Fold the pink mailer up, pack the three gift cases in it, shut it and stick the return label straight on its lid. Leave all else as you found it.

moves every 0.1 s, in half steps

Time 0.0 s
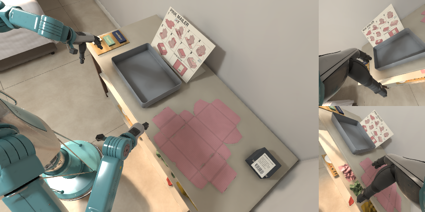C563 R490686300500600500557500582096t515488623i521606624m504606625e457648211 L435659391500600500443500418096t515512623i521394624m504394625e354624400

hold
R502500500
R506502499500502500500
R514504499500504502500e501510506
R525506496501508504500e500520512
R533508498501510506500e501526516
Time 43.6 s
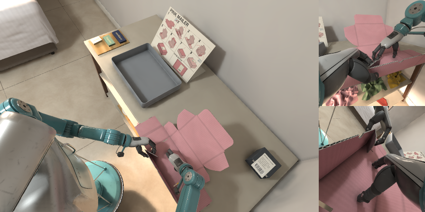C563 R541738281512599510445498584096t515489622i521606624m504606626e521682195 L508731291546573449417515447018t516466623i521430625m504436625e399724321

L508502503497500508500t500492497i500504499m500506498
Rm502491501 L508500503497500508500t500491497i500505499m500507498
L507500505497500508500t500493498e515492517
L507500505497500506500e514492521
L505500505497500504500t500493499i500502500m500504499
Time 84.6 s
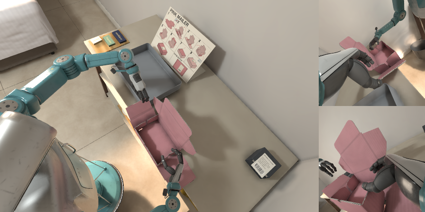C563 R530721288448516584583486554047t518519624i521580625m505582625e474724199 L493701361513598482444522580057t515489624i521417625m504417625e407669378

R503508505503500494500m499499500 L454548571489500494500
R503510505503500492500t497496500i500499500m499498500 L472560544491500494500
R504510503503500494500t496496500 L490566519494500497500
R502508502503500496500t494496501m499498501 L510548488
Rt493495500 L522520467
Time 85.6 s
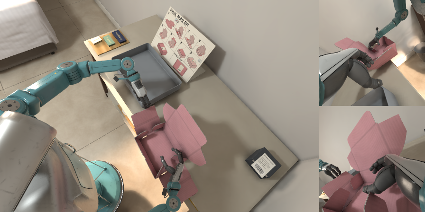C563 R531722289449517584582480554052t511512625i521579625m504580626e474724201 L497712355517596476445530578056t515489624i521418625m504418625e408676375

Rt503503500i500498501m500496500 L531500451m500495501
R500504500t504505500i500496501 L528506456m500496501
R498504502i500496500 L526508460
R498504502500500502500t502504499m500498499 L515506476
R498504502t501511499i500493499m500495499 L506504491m500499500
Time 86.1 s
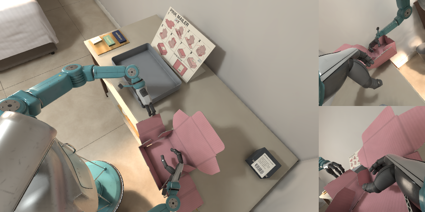C563 R531723289449516584582481554044t515517624i521575625m504576625e473724201 L502713346517596476445529578058t515489624i521417625m504415626e413677372

R500504500t501516497i500490498m500494498
R500502500t499500500i500499500m500500501 Lm500501500
Rt499494501i500505501m500503501 L500500500
hold
Lm500501500
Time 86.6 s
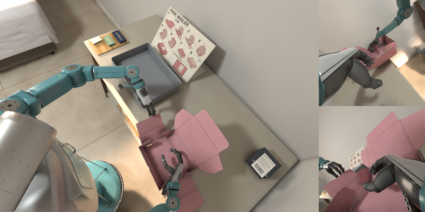C563 R531724289449516584582481554040t515520624i521575626m504575625e473724201 L502713346517596476445529578057t515489624i521417625m504416626e413678372

hold
hold
hold
hold
R498498500 L498498500
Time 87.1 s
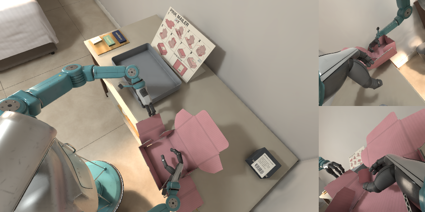C563 R531724289449516584582481554041t515519624i521575626m504575625e473724201 L502713346517596476445529578057t515489624i521417625m504416626e413677372

hold
hold
hold
R501480496t501500500i500499500 L504474503504508503500
R501458494 L508450501507514505500e535458498
R503448494 L520442481509514508500e544452492
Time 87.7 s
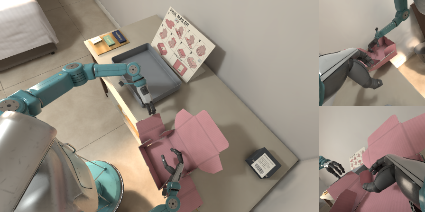C563 R531719289449516584582481553041t515519624i521575626m504575625e474724200 L503707346514596478449526582057t515489624i521417625m504416626e416673372

R505450495t500498500i500502500m500502500 L528454456509510508500e548462482
R513456484500500502500t500492500i500508500m500508500 L539464432509504506500e551468475
R524466470497502504500t500487500i500513500m500513500 L544470417511502504500t500503500i500497500m500498500
R537484452495504507500t500483500i500517500m500516500 L548478407512500502500t500504500i500496500m500497500
R550498436494506509500t500482500i500517500m500518500 L548484405512500500500
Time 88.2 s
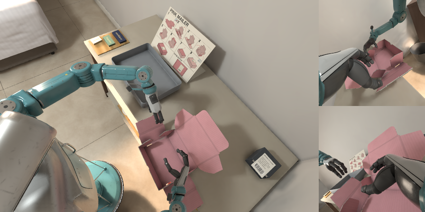C563 R536709283450517585584485553064t515508625i521587626m504587626e479721194 L513698329509599487451516586061t515491624i521415625m504415626e430665365

R558504427494508509500t500482499i500515500m500518500 L548492405515500497500
R560506426494508511500t500486498i500511499m500514499 L548500405516500493500
R560506426494508511500i500508498 L546508405516502491500e544482449
R557504431494506511500 L543514408516502489500
R537502456495504505500 L539524420514502488500
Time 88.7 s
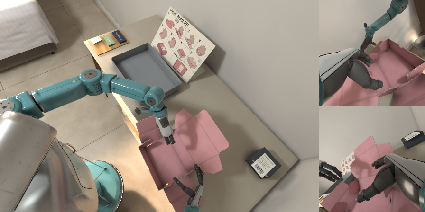C563 R551711264454517587588496548096t515488623i521605624m504606625e485716187 L525699305514599501453506588064t515493624i521414625m504414626e444660351

R513500484498502502500 L533536433512500490500e529498452
L525552454509500494500e521500461
L520564469e514516468
L513578482e509536473
L510584490500500498500
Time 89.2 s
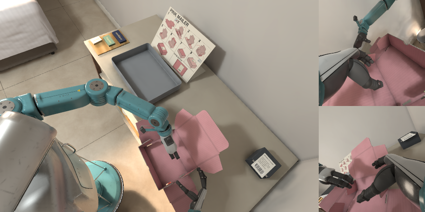C563 R553711262454517587588497547096t515488623i521606624m504606625e486715186 L532713293518598507453502588064t515493624i521414625m504414626e449664341

R500500500 L507586493
L507584493
L507578495
L507566497
L502552498
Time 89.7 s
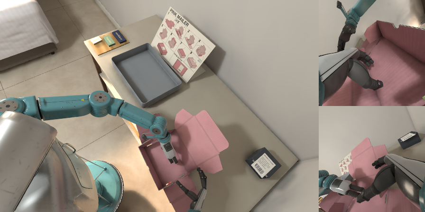C563 R553711262454517587588497547096t515488623i521606624m504606625e486715186 L534734292519598507453502588064t515493624i521414625m504414626e449675333

R500500502 L500538500
R499500514500498500500 L498522510
R499502526 L496514520500498500500
R500502533500496500500 L492514533500496500500
R498502532500496500500 L490514543500494500500
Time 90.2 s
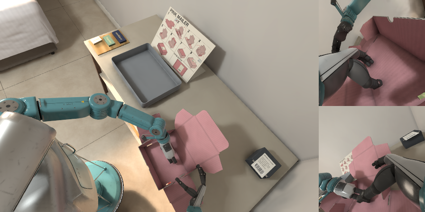C563 R552711266453517586587497548096t515488623i521606624m504606625e487715188 L533738294519598508452502588060t515488624i521413625m504414626e449677333

R498500532500496500500 L489514551498494500500e483502539
R498500532500496500500 L486514552498492500500t501507501e482502541
R498500532500496500500 L484514552500492502500t501509501i500502501e479506539
R498502532498496500500 L484514552500494502500t502511501e477514534
R498502532500496500500 L486516552498494502500t502513500i500501500
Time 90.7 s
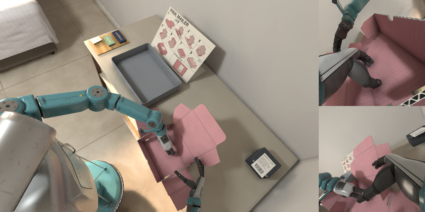C563 R551711274449518584585497552096t515488623i521606624m504606625e490715193 L530737305519598509447502585060t514488625i521412626m504414626e444677342

R498502532500496500500 L486516552498492500500t503512500
R498500532500496500500 L484516552500492500500
R498500532500496500500 L485516548500494502500t503512500
R500500533500496500500 L486516540498496502500t504511499
R500502533500496500500 L490518531498496500500t504511499
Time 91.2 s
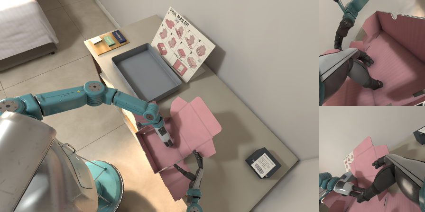C563 R551711281446517583584496555096t515488623i521606624m504606625e493715198 L528737314518598510443502582064t514492625i521414625m504414626e440678349

R498500534500496500500 L492520523t502502500i500502500m500501500
R497502530498496500500 L493524515t501495500i500505500m500502499
R500500520 Lt501493500m500503499
R502502509 Li500504500m500502500
Lt501496500i500503500m500500501
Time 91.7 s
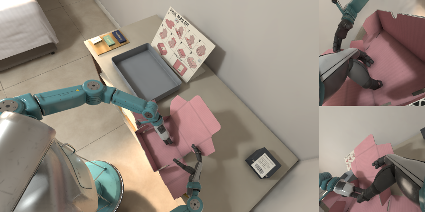C563 R550711288444518581582496558096t515488623i521606624m504606625e494715202 L527738317518598511442502581061t514491624i521414625m504416625e439678350

Lt501498500i500502500m500499500
hold
Lt501499501m500499500
Li500501500
Lt501500500m500499500
Lt501500500
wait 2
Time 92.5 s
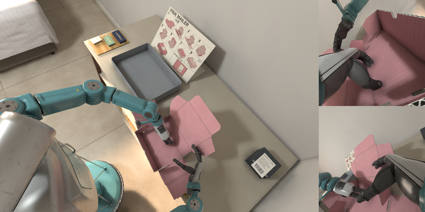C563 R550711288444518581582496557096t515488623i521606624m504606625e494715202 L527738317518598511442502581062t514491624i521414625m504414625e439678350

R504502503
hold
R504502503
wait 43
R484510485499512504500
R469518470499524508500
R463520479494520513500
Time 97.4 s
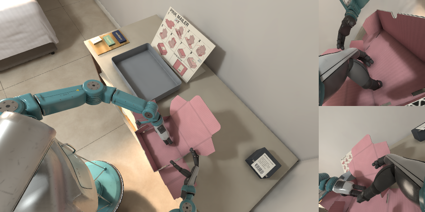C563 R546713284452517586587500548096t515488623i521606624m504606625e488718197 L527738317518598511442502581062t514491624i521414625m504414625e439678350

R470520498490508519500
R475518504490502519500
R478514498493500515500
R475510491496500509500
R470508488
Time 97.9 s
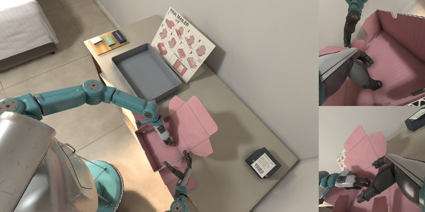C563 R538716283452516586588514546096t515488623i521606624m505607625e482719191 L527738317518598511442502581062t514491624i521414625m504414625e439678350

R466512486500500500500m499500501
R468516488501498496500
R473518491503498492500
R481520494506500489500m498499500
R491518496506500487500
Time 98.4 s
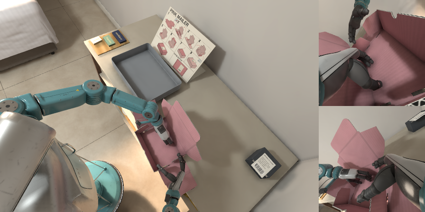C563 R531719280454517587588505546096t515488623i521606624m505606625e474721187 L527738317518598511442502581062t514491624i521414625m504414625e439678350

R498514500506500487500m497499500
R500514500508500487500
R500514502506500489500
R502510502503498492500
hold
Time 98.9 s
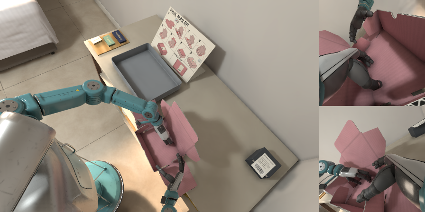C563 R531721280455517588588494547096t516488623i521606624m504606625e470722190 L527738317518598511442502581062t514491624i521414625m504414625e439678350

hold
R504506503500500502500m498501500
hold
hold
Rt498500500
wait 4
Rt498501499
Rm498501499
Rt498501499
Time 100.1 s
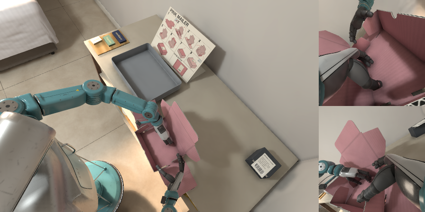C563 R531721280455517588588494547096t515489622i521606624m504606625e470722190 L527738317518598511442502581062t514491624i521414625m504414625e439678350

Rt498501500
Rt499502501
Rt499503501
Rt499504501
hold
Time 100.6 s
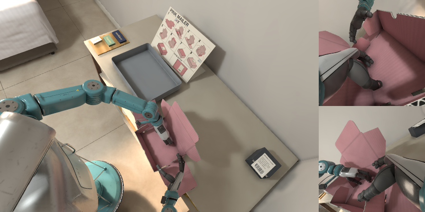C563 R531721280455517588588494547096t516491623i521606624m504607625e470722190 L527738317518598511442502581062t514491624i521414625m504414625e439678350

hold
Rm497500500
hold
Rm498500501
Rm498500501
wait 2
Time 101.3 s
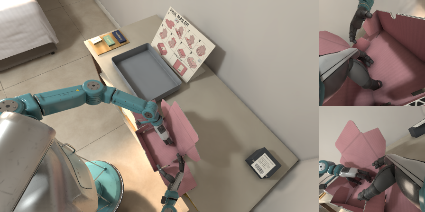C563 R531720280455517588588494547096t516493623i521606624m504607626e470722190 L527738317518598511442502581062t514491624i521414625m504414625e439678350

hold
hold
hold
hold
Rm498500499
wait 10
Rm499501500
hold
hold
hold
Rt499500500m498501501
hold
Rt499505502i500492501m499495500
